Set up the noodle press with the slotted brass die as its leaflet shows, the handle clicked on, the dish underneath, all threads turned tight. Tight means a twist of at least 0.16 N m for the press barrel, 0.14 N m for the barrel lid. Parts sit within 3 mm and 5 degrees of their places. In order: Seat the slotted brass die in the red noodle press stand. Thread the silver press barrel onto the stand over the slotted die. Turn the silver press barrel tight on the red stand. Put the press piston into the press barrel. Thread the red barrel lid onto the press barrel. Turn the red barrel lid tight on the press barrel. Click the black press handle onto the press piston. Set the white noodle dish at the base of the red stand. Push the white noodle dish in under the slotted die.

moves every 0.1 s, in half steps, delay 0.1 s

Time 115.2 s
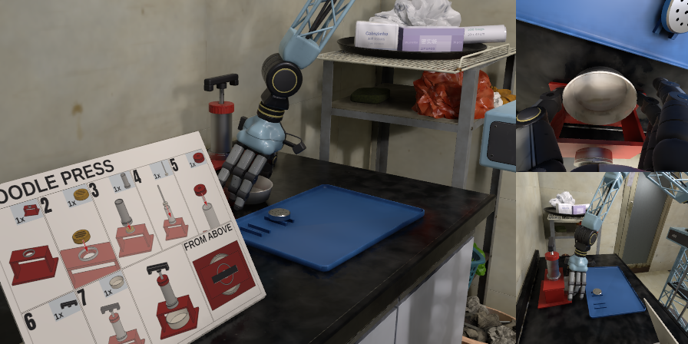C517 R499623623474596511453498412121t500424677i530598674m500568678r470609670e580461601

R552492480501498509500t500495499i500521488m500508499r500513490
R546490479501498509500t500499499i500515491m500503500r500509492
R541490483500498506500t500501499i500511492r500509492
R523492493t500501500i500507494r500506494
R509498499500500500500t500502500i500506495r500505496
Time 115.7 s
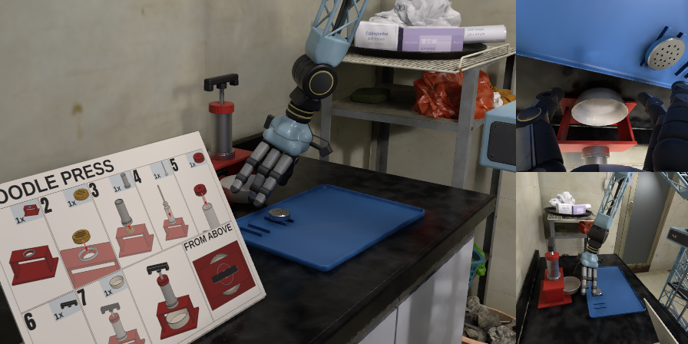C517 R510620619467594511455495411132t500420676i530620661m500576678r470622659e575450590

hold
Rt500502500i500502498
hold
hold
R500500500t500510502m500490502
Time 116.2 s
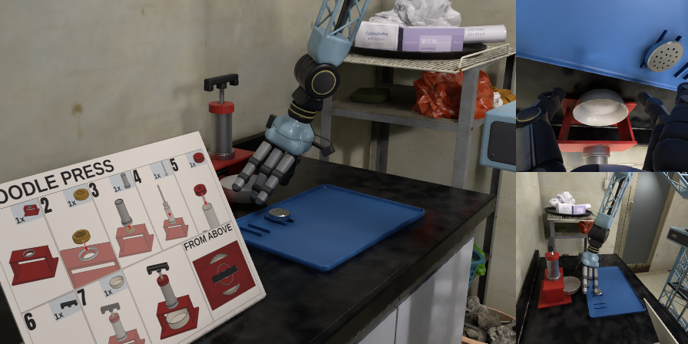C517 R510620619468594511455495411130t500422676i530624657m500575678r470625657e575450590

Rt500514503
Rt500514503m500490502
Rt500514502m500490501
Rt500514502m500490501
Rt500513501m500490501
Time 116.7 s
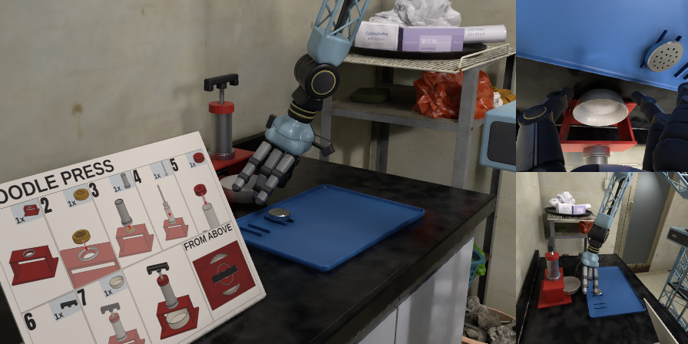C517 R510620619468594511455495411098t500439680i530624657m500561681r470625657e575450590

Rt500511500m500490500
Rt500508500m500490500
Rt500506499m500490500
Rt500506499m500490500
Rt500506498m500492499
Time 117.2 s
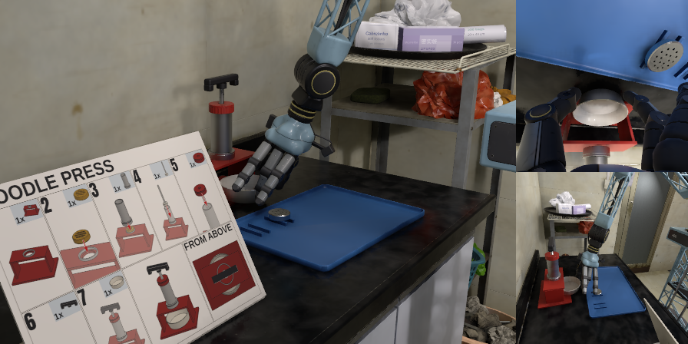C517 R510620619468594511455495411072t500451679i530624657m500547681r470625657e575450590

Rt500506498m500494499
Rt500506498m500496499
R495500503t500506498m500496499
R489500507t500505498m500497499
R484502512m500497499
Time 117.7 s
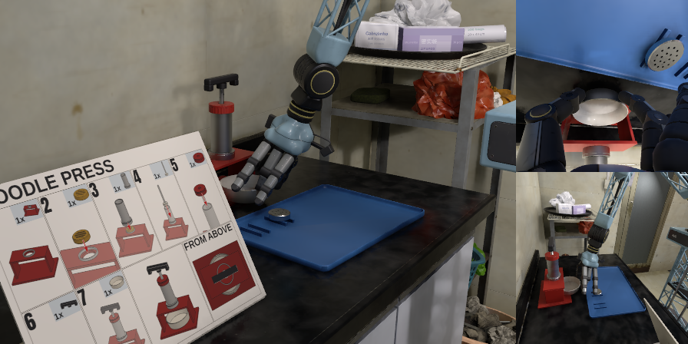C517 R509620619468594511455495411058t500459677i530624657m500540680r470625657e575450590

R481500515m500497499
R473500519t500502499
R468498522m500498498e531528541
R468498524m500498499e529530540
R467498525m500498499e524528532
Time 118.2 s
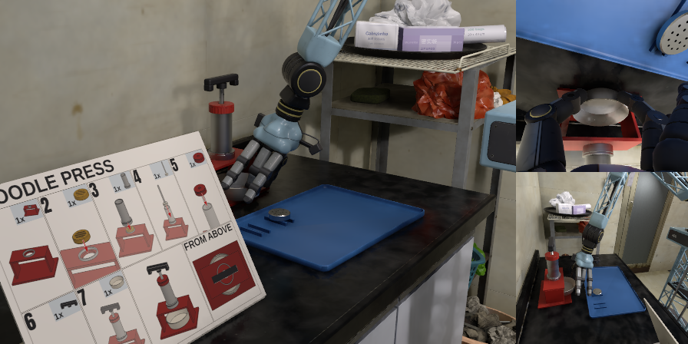C517 R503621624468594511455496411052t500462676i530624657m500537678r470625657e581456598

R469500520t500499500m500498499e515528526
R471500518m500499500e511524520
R484500512t500499501e505512510
Rm500501501e499502502
Rm500501501
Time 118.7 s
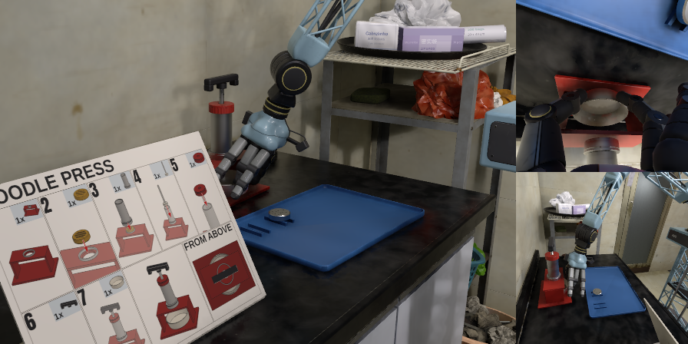C517 R496621628468594511455495411052t500461676i530624657m500536678r470625657e585462605

hold
R500500500
R498498501
R493500502
R491500503
R493500504t500501499
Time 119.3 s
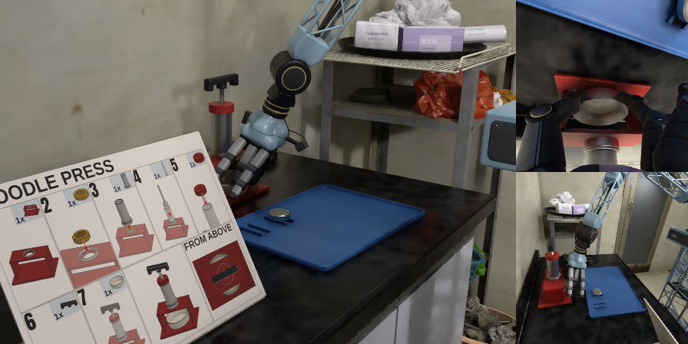C517 R495621629468594511455495411053t500461676i530624657m500537678r470625657e585463605

R495500503
hold
Rt500501499
Rt500500499
R505498497t500498500m500501499
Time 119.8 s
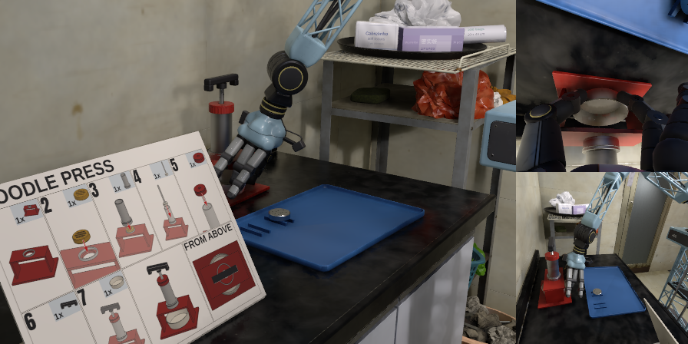C517 R494621629468594511455495411052t500462675i530624657m500537678r470625657e585464606

R522496488t500494501m500505500
R542490477t500491501m500508500
R551478472t500489500m500511500
R552466472t500488500m500512500
R552444472t500487500m500512500
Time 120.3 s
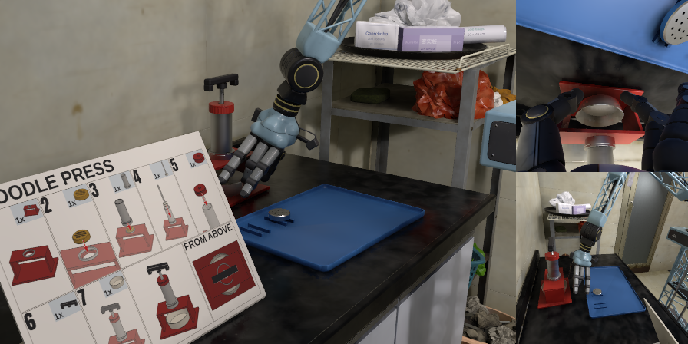C517 R503617625467594512455495411069t500453676i530624657m500545678r470625657e585456601

R551422472t500487500m500512500
R551408472t500489500m500510500e585430482
R552406474e596434486
R549408475e599440484
R545412476e595448483
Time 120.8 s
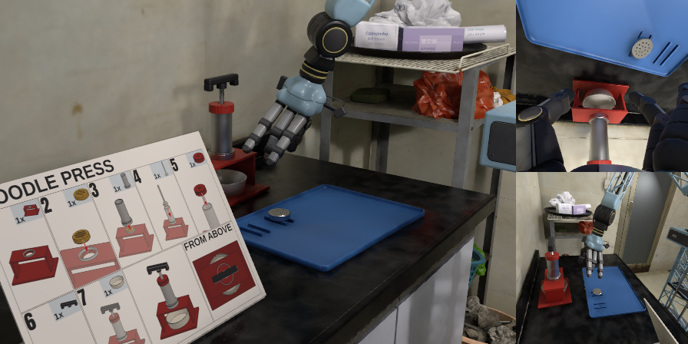C517 R517596618467594512455496411098t500438676i530624657m500560678r470625657e600437593

R533434481e577464486
R522456488e553478491
R510480495e530492499
R502492499e513498504
Re505502506
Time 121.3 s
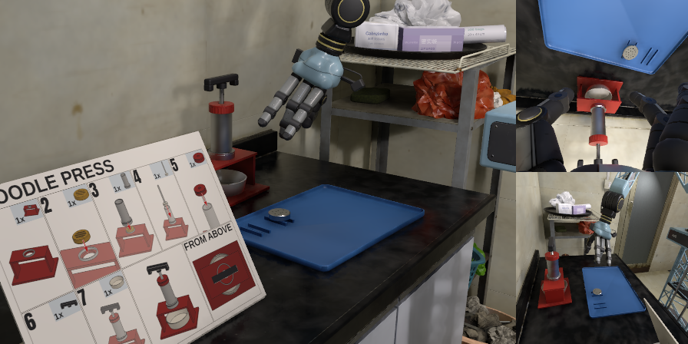C517 R523583614468594512455495411100t500438676i530624657m500561678r470625657e616428588

hold
hold
hold
hold
hold
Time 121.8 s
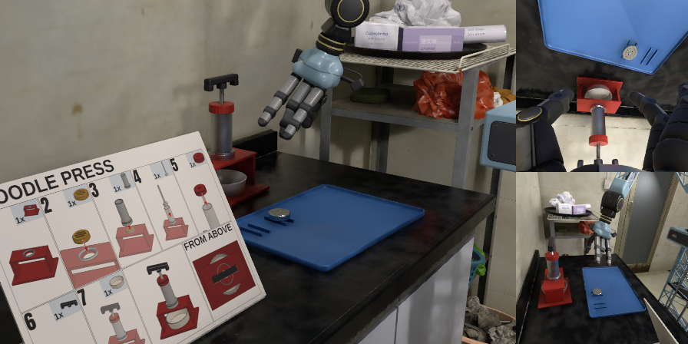C517 R523583614468594511455495411100t500438676i530624657m500561678r470625657e616428589

hold
hold
hold
hold
hold
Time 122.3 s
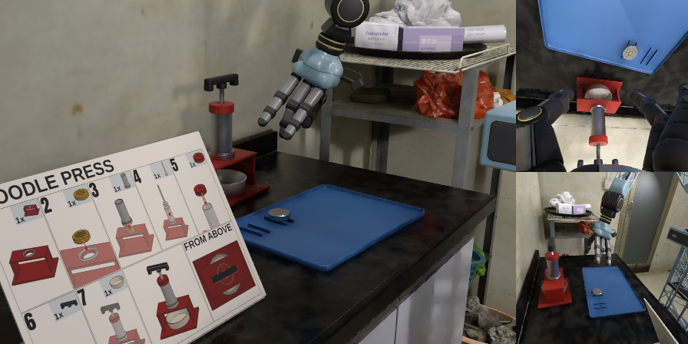C517 R523583614468594511455495411100t500438676i530624657m500561678r470625657e616428589

done
